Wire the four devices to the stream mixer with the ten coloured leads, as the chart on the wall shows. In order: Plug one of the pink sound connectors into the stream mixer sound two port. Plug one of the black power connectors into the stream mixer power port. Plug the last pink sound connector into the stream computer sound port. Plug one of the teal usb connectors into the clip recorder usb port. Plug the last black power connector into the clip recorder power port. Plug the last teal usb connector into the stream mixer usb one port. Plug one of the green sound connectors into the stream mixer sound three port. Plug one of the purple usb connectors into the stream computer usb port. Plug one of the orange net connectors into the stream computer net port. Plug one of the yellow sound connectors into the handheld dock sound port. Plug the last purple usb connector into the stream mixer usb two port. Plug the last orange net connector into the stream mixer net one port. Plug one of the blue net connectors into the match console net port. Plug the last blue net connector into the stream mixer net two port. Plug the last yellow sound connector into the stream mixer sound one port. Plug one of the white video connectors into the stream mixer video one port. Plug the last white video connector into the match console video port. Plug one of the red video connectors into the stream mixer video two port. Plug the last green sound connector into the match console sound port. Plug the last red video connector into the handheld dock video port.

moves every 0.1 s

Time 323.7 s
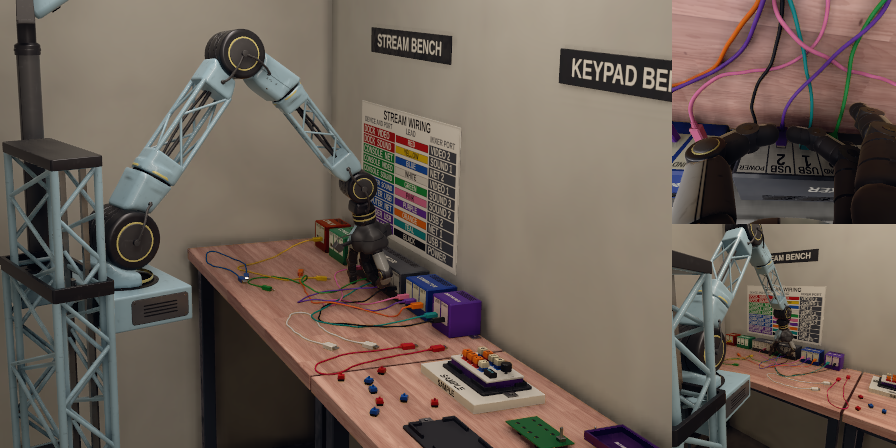C513 R529696907520597510460498592008t500482659i530594676m500513661r470595676e441544871

R502500500502499501500
R502500500502499501500
R502500500502499501500
R502501500502500501500
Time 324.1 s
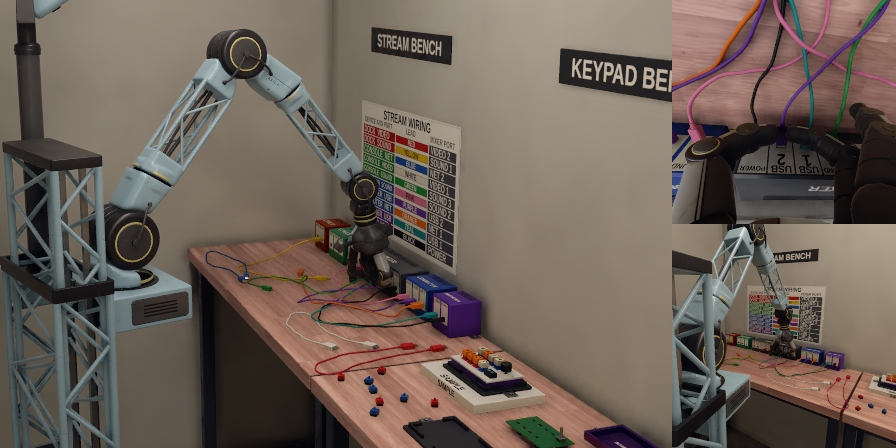C513 R529696907518597513459496591008t500482659i530594676m500513661r470595676e443544868

R502501500502500501500
hold
hold
hold
hold
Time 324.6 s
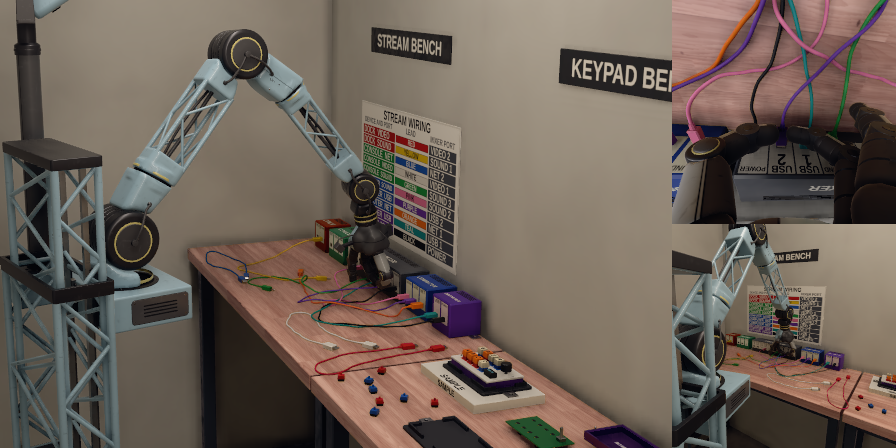C513 R529696907518597514459495591008t500482659i530594676m500513661r470595676e443544867

R502501501500500499500
R502501501499500499500
hold
R502500501499500500500
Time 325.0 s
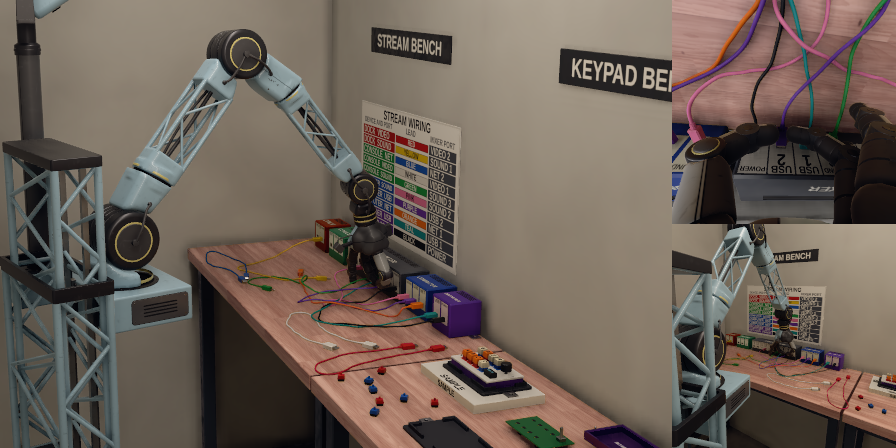C513 R529696907519597512459496591008t500482659i530594676m500513661r470595676e443544868

R502500501499500499500
R502500501498500499500
R503500501
R503500502499501500500
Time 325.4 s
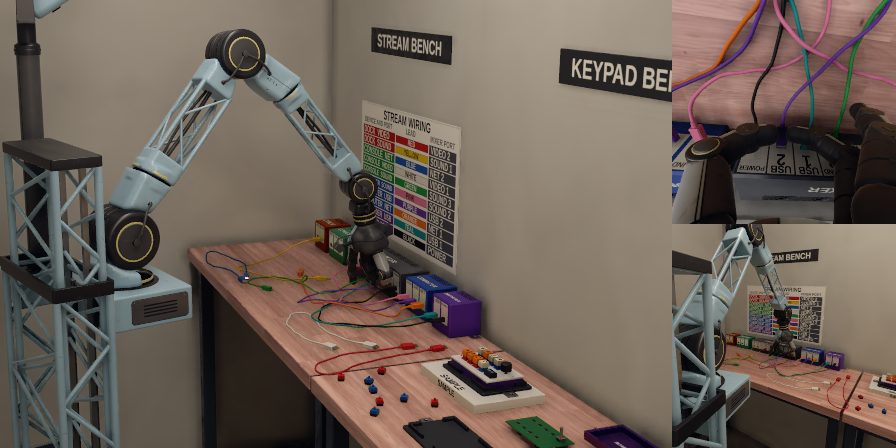C513 R530696907520598510460498591008t500482659i530594676m500513661r470595676e442544870

R503500502499501499500
hold
hold
hold
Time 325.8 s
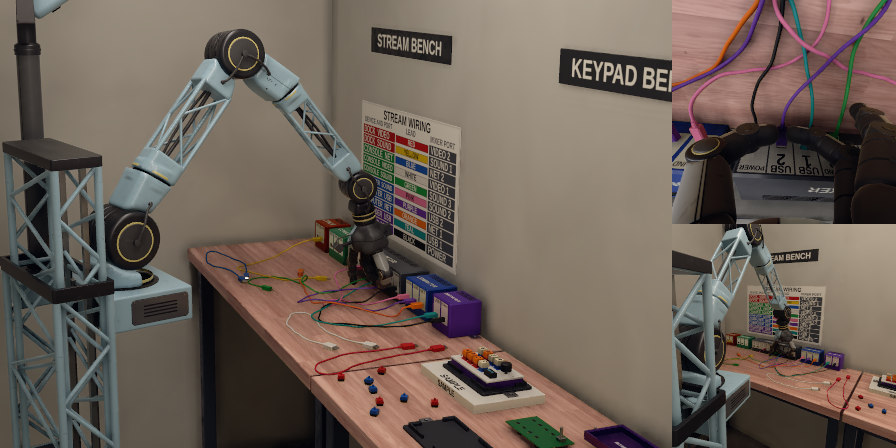C513 R530696907520597509460499592008t500482659i530594676m500513661r470595676e441544871

R502500501
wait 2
R501500501t500510494m500485491
R500499500t500499500m500499500
Rm500501500
Rt500499500
Rt500499500m500502500
Rt500498500i500502499m500502500r500502499
